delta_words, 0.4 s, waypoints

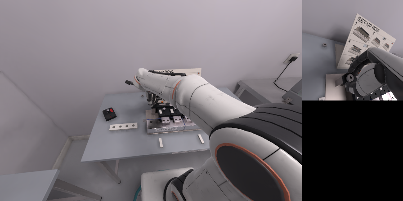R 15 500 534, 1 100 -1, 47 0 88, 29, tips 21 41 177, 34 92 178, 9 92 178, -14 57 94, -30 55 85. Base. Head -6 42. Camera 1457, 0 67 74, 100 0 0

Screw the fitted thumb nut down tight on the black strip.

R up 1 near 1 ccw 26 tipleft 1 open 1t500500500i500499500m500500500r500500500l500500500 B500500500
